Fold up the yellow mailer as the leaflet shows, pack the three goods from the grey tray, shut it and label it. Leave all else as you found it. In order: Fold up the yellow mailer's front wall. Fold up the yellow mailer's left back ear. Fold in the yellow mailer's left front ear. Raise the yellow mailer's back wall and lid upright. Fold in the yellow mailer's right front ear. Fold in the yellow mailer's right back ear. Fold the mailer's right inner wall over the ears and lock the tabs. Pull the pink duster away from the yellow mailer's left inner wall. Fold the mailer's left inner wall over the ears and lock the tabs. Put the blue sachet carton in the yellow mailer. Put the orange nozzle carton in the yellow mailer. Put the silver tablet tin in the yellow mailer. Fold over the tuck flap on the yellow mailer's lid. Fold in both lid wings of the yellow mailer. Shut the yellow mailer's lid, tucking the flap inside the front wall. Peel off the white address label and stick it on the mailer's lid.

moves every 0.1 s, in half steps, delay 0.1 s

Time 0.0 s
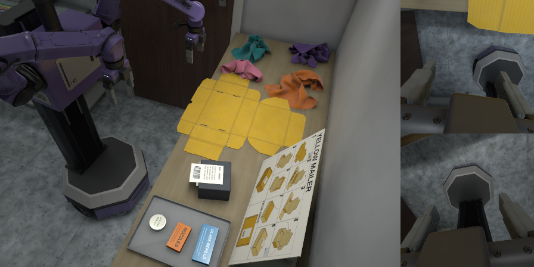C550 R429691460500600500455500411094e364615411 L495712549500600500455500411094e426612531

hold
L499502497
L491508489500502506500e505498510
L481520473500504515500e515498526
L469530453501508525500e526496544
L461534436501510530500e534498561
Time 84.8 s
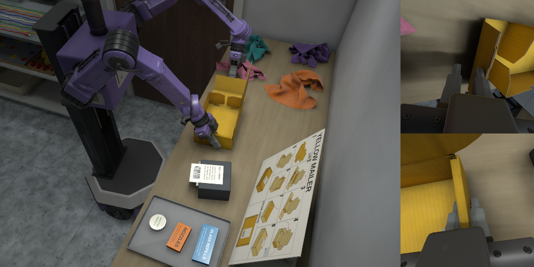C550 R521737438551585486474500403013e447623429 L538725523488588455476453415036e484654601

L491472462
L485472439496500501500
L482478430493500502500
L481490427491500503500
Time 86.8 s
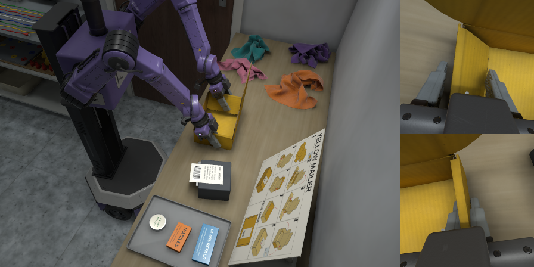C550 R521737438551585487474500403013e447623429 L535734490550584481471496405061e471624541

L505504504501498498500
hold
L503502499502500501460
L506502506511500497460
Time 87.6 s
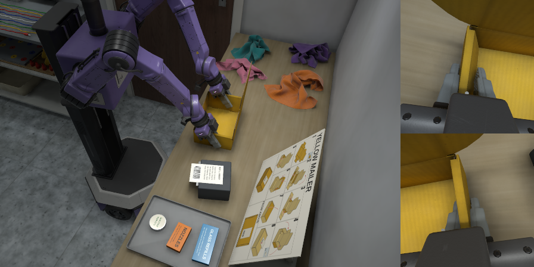C550 R521737438551585487474500403013e447623429 L536734492553584487472503404025e470624539

L510508516523498494500
hold
hold
L506508506507500498496
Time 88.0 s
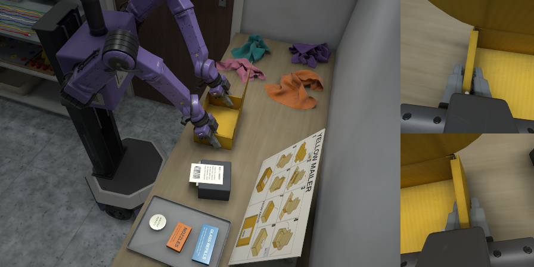C550 R521737438551585486474500403013e447623429 L536734494556583497473515405018e470625538

hold
hold
L506514506506498500508e506510494
L506522506e512514495
L506526506e517518499
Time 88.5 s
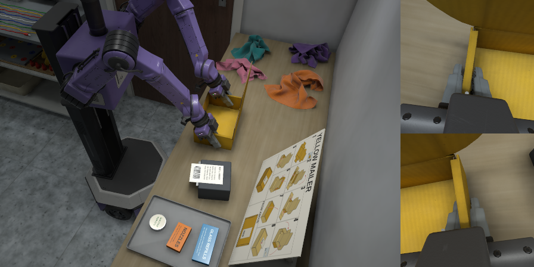C550 R521737438551585486474500403013e447623429 L536734494556583498473515405019e471626538

L508530507504500499508e519520500
L508532507e516520496
L508530507504500499508e511518491
L506528506
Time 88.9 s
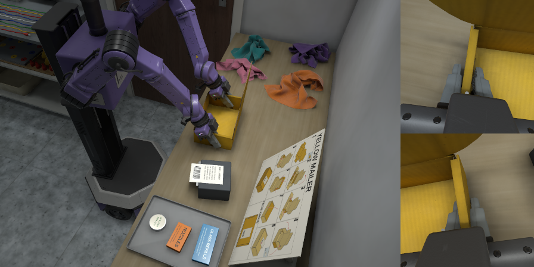C550 R521737438551585486474500403013e447623429 L537736494556582497473515405020e473627539

L507526504504498501508
hold
hold
L507522504504500499500
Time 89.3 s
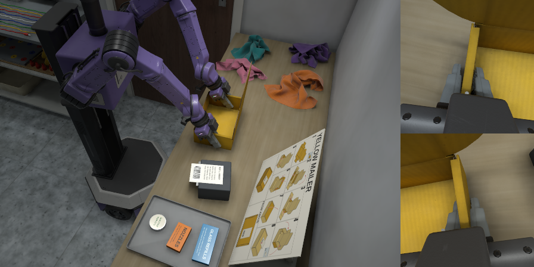C550 R521737438551585486474500403013e447623429 L537737494556583498473515405021e474628539

hold
hold
hold
hold
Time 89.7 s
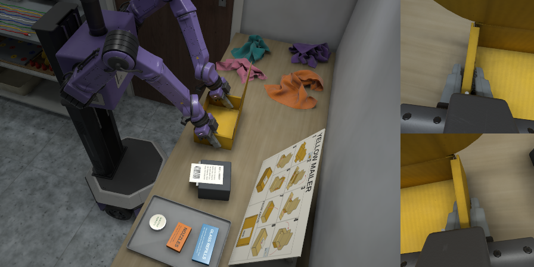C550 R521737438551585486474500403013e447623429 L537737494556583498473516405021e474628539

R504504499500500500500 L504504499500500500500
hold
hold
hold
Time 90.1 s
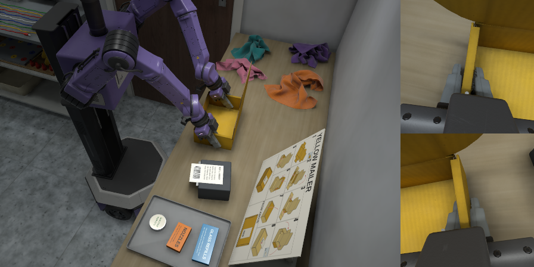C550 R521737438551585486474500403013e447623429 L537737494555583497473515405020e474628540

hold
R503502499500500500500 L503502499500500500500
hold
hold
L500502500
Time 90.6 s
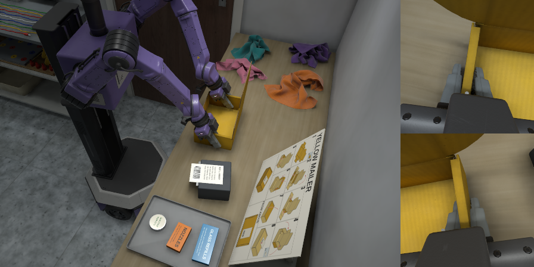C550 R521737438551585486474500404013e447623429 L537737494555584497473514405020e474628540

hold
R500500500500500500500 L500500500500500500500
hold
hold
L502500501501500498508
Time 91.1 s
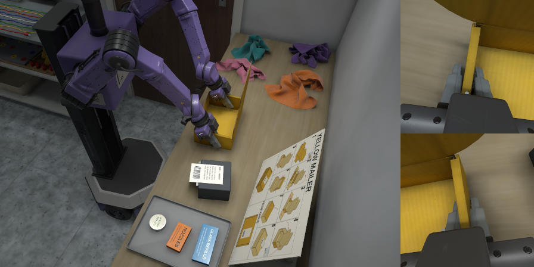C550 R521737438550585486474500404013e447622429 L537737494554584497473514405020e474628540

R500500500500500500540 L502500501501500498520
R500500500500500500540
R500500500500500500540
R502502501500500500520
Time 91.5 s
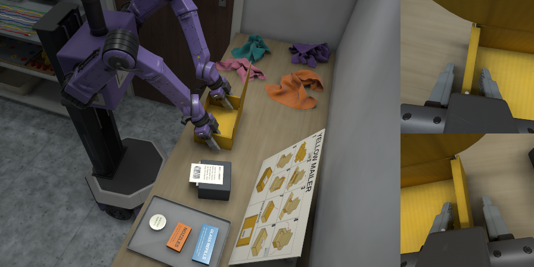C550 R521737438550585486473500404053e446622429 L537737494555584497473514405040e474628540

L501502498
hold
R502500501
R502494501494500498500 L500502500496500499500
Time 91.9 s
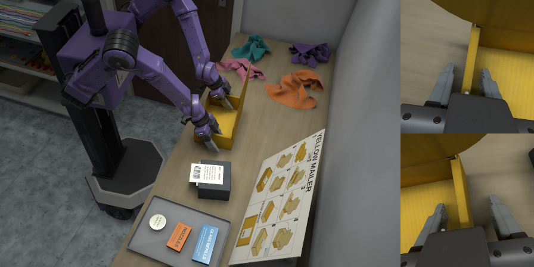C550 R521737438550585486473500404066e447622430 L537737494555584497473514405040e474628540

R501480503491500495500 L498496499489500501500
R491448508 L492472500482500503500
R479414508496498499500e438450504 L485442502482500503500
R469390499497494501500e413446471 L476410503487500502500
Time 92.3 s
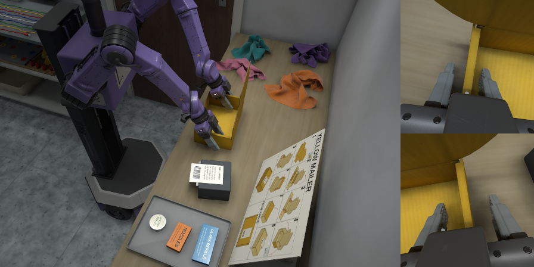C550 R521732438552584483474497404066e445620432 L537735494554584492473508404040e473626542

R465392477496486505500e405464420 L469398507494500505500
R474420429494468513500e411506355 L472406523502498513500
R482454381491448522500e415556308 L478424537507498525500
R488480348487436527500e422596300 L488450551510498536500
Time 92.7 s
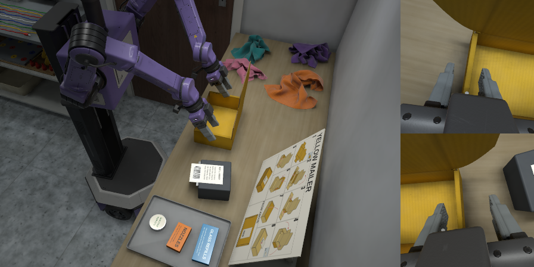C550 R515714432550585487485493401066e429613421 L532718497550586489474503404040e468618554

R489492340487430527500e427614331 L492470554508500542500
R486496343487430527500e443612373 L494480559510500543500
R485500347487430527500e464598414 L494482561510500543500
R486504349487430527500e488580444 L494482561510500543500
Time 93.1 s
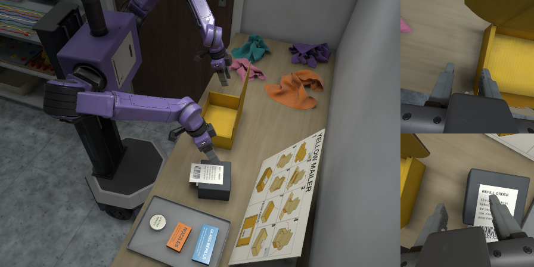C550 R513712405539592499529487405066e416631389 L530712506529596494473502404040e473621571

R487510352485430527500e508562467 L495482557508500542500
R487514354485432527500e527550481 L495484549507500538500
R486516355485432527500e542540492 L498488539508500530500
R486518355485432527500e558536501 L499492525505500518500
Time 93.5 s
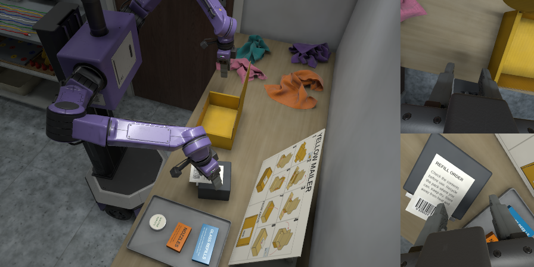C550 R511714379522597505567488427066e416643381 L529708515505600498473500404040e476626578

R485522357485432527500e570536509
R486530362486438525500e577542515
R489538373487448521500e578552518
R493552395491464514500
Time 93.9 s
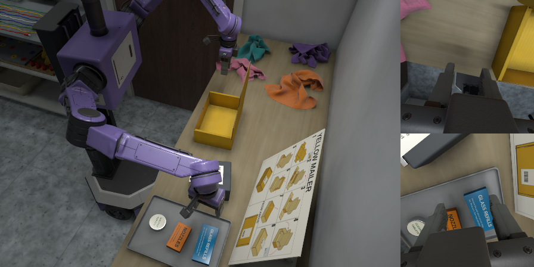C550 R509718354505600503591497460066e426650382 L529708517500600500473500404040e477627579

R495560421494480506500
R498558445
R501548463
R501530477
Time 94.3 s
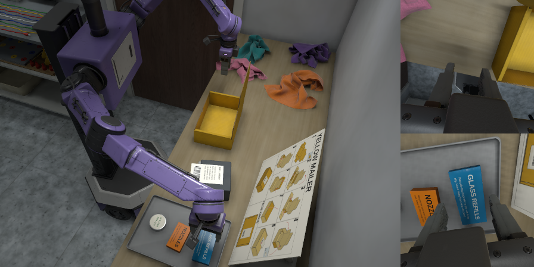C550 R508728341500600501596500472066e436660385 L529708517500600500473500404040e477627579

hold
hold
hold
hold
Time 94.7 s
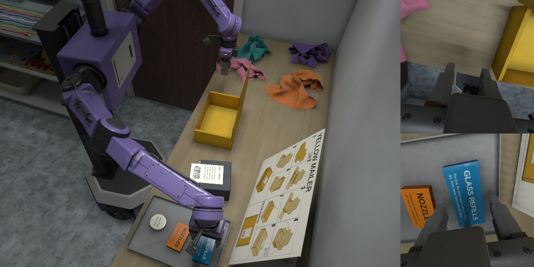C550 R508730339500600500596500471066e439663385 L529708517500600500473500404040e477627579

hold
hold
R497498501 L497500501
R496496501
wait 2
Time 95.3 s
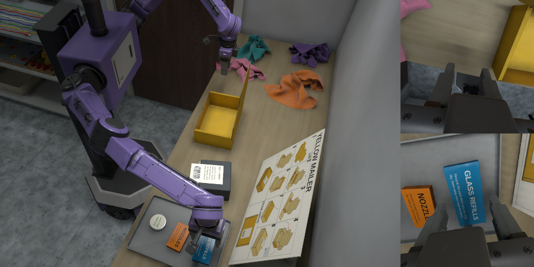C550 R507730339501600500596499471066e438663385 L529708518500600500473500404040e477627579

hold
R500514500
R500528500
R500540500
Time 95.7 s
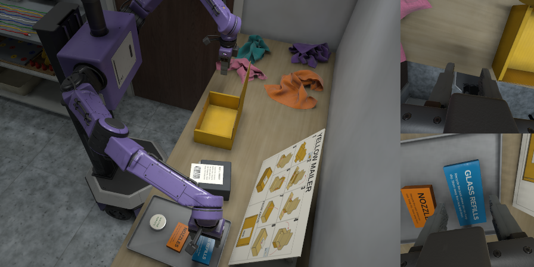C550 R507731339501600500596499471066e438663385 L529708518500600500473500404040e477627579

R503542499
R502538501
R502530501
R499518502
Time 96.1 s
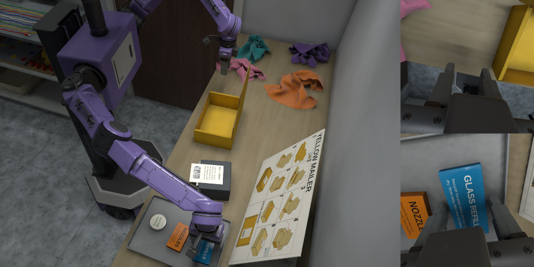C550 R508739339500600500596500471066e440667385 L529708517500600500473500404040e477627579

hold
hold
hold
R500500500500500500497
hold
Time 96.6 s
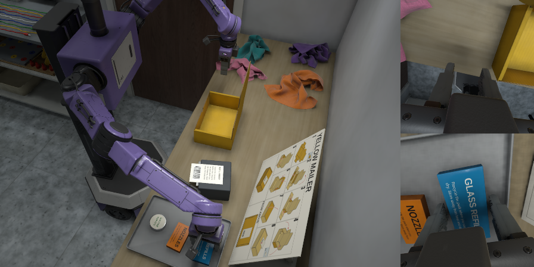C550 R507740339501600500596499471066e439667385 L529708518500600500473500404040e477627579

R500500500500500500497
hold
R500500500500500500497
hold
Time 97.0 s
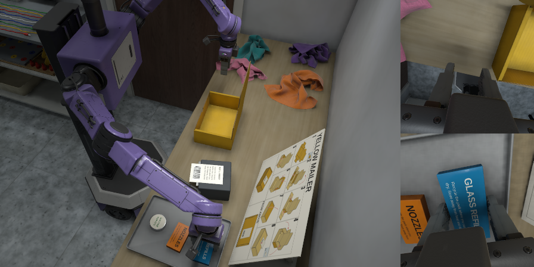C550 R507740339501600500596499471060e440667385 L529708518500600500473500404040e477627579

R500500500500500500497
hold
R500498500500500500497
hold
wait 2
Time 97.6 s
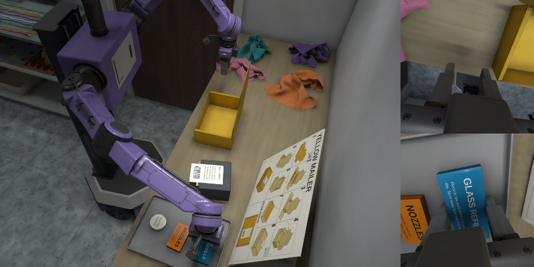C550 R508740339500600500596500471054e440667385 L529708518500600500473500404040e477627579

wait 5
R500492500
R500480500
R500452500
R499424502
R499398510500504500500
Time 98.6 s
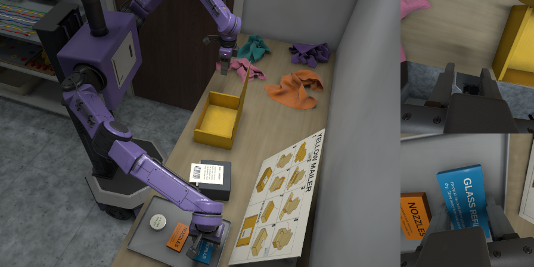C550 R508737339500600500596500471054e439666385 L529708517500600500473500404040e477627579

R499388525500510500500
R496402568499528502500
R493424611499546502500e436424489
R491454650502562501500
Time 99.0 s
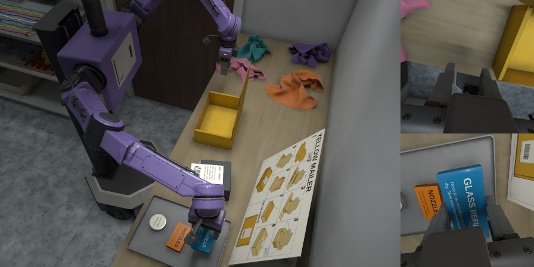C550 R508719343501600500594499465054e435655385 L529708517500600500473500404040e477627579

R490474667502570501500
R490490675502574501500
R491494677502576501500
R491494677502576501500e495434538
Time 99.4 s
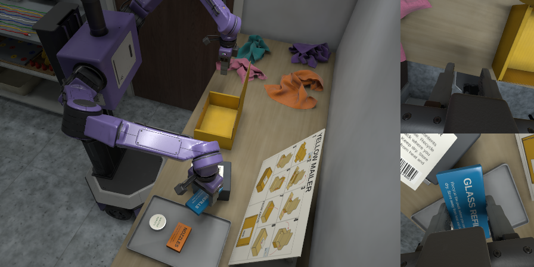C550 R506713374501600499569499428054e424639386 L528708517500600500473500404040e477627579

R491492677502574501500e508434549
R491494677502572501500e521436561
R498496677502568501500e531436576
R506500669502562501500e543444584
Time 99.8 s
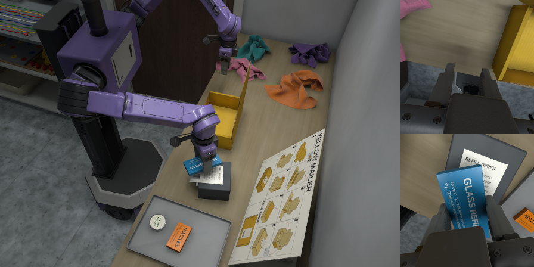C550 R504711400501600499536499407054e425631393 L529708517500600500473500404040e477627579

R517502662502552501500e552456589
R527506651502542501500e559470587
R532512642502532501500
R540514636502526501500
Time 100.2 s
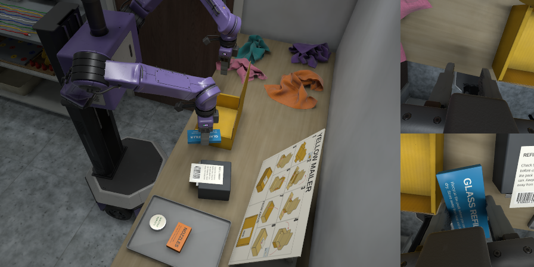C550 R507712432500600499501499400054e435621412 L529708518500600500473500404040e477627579

R545514633503522499500
R547514634503520499500
R547514634503520499500e559522587
R547516634502520501500e557530587
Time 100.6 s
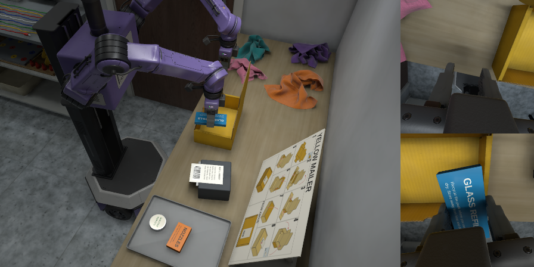C550 R514714454500600499487499401054e446622429 L529708518500600500473500404040e477627579

R545516631503518499500
R542514615503516499500
R534510594503512499500
R519506560503508499500
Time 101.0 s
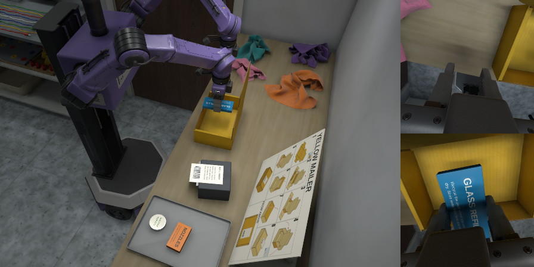C550 R522716476500600499476499403054e454628443 L529708518500600500473500404040e477627579

R508504530
hold
hold
R500500500500500500500
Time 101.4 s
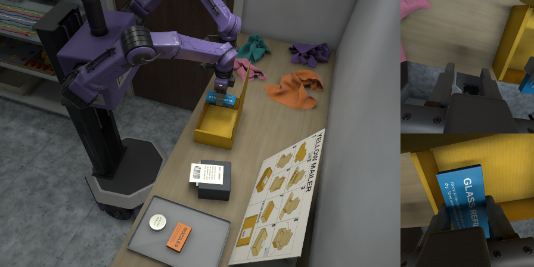C550 R524717481500600500474500403054e455629445 L529708518500600500473500404040e477627579

hold
hold
R509510497
R516524495
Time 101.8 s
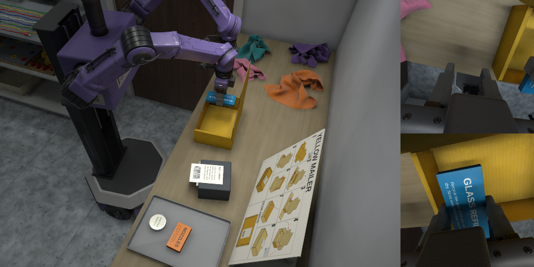C550 R524717481500600500474500404054e455629445 L529708518500600500473500404040e477627579

R517548493
R512568495500502500500
R507582498
R502584501
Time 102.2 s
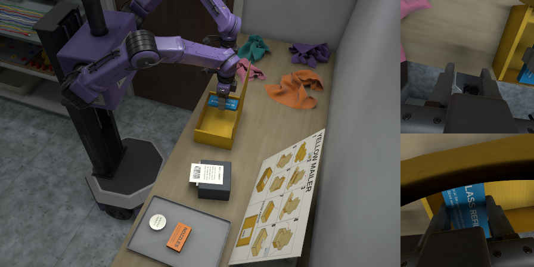C550 R526724480500600500474500404054e458634446 L529708518500600500473500404040e477627579

R500572500
R498554499
R500534500
R500520500e508512496
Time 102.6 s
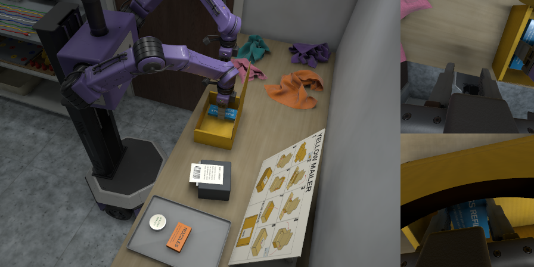C550 R527737480500600500473500404054e462640448 L529708518500600500473500404040e477627579

hold
R500502500
hold
hold
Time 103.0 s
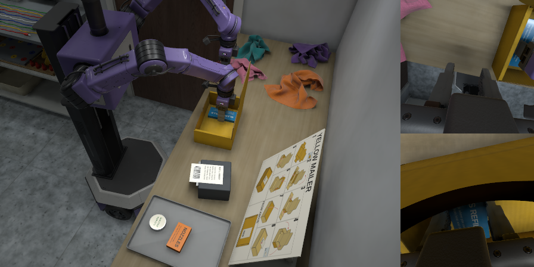C550 R527740480500600500473500404054e463641447 L529708518500600500473500404040e477627579

hold
R500500500500500500513
hold
hold
hold
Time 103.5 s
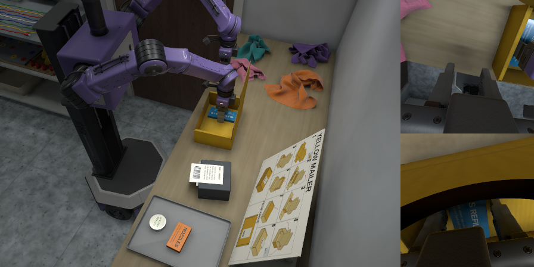C550 R527740480500600500473500404067e463641447 L529708518500600500473500404040e477627579

R500498500
R500492500
R498480499
R496454501
R493426502
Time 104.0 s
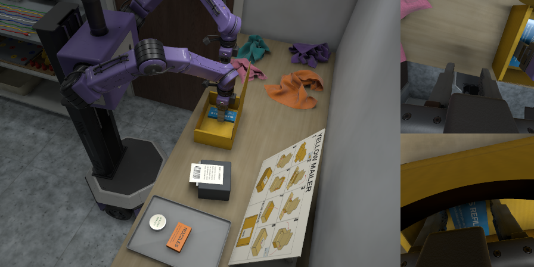C550 R527738480500600500473500404067e463641447 L529708518500600500473500404040e477627579

R489396501500498500500
R481382492500496500500
R467394450500488500500e449436449
R455422402499480502500e442440415
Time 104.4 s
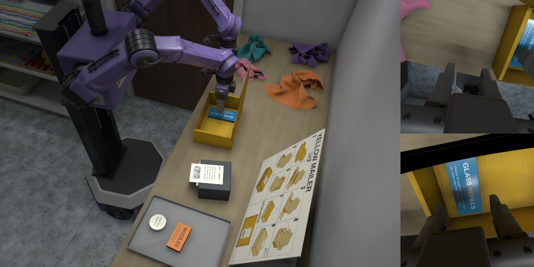C550 R524720480500600500474500403067e457632446 L529708518500600500473500404040e477627579

R444456357499472502500e437452386
R439478339499468502500e433466377
R437490332499466502500
R437494332499464502500
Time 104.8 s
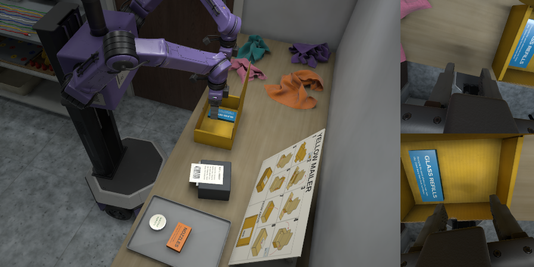C550 R515712456501600500490500400067e446622429 L529708517500600500473500404040e477627579

R439494331499462502500
R440498329499458502500e415520382
R445502326497450501500e416536384
R449508325497442501500
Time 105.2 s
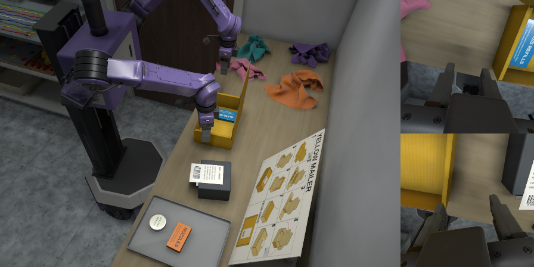C550 R505711427500600501514501401067e432622408 L529708518500600500473500404040e477627579

R456512325497434501500
R458516324499428502500e429572411
R461518322497426501500e434578421 L499500502
R461520322498426499500e440582431
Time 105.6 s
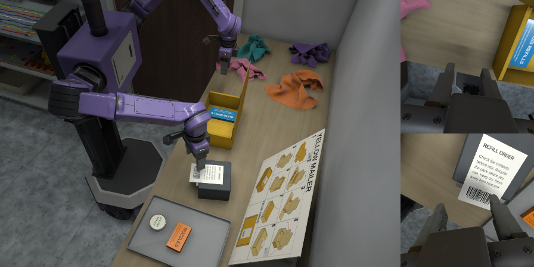C550 R497713397500600501552500414067e419632390 L529708518500600500473500404040e477627579

R461520322498426499500e450578445
R459522326497430501500e463574457
R463532342497440501500
R470542367497456501500
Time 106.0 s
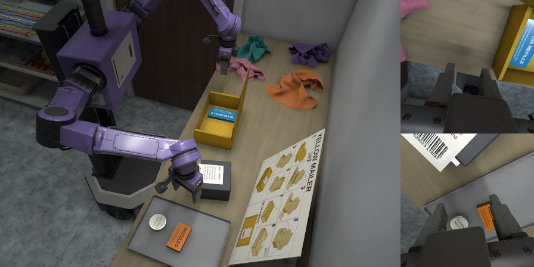C550 R490716363501600501585500448067e408649377 L528708518500600500473500404040e477627579

R476552396497474501500
R481556419497486501500
R486556437
R489548453
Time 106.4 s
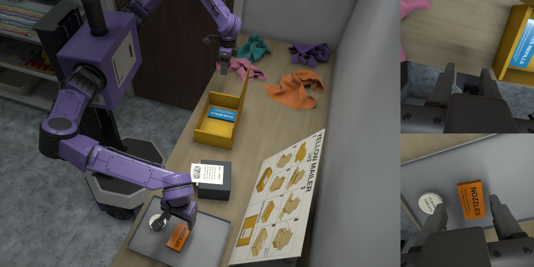C550 R487726347500600501591500459067e410654376 L528708518500600500473500404040e477627579

R492530470
hold
R499502497
hold
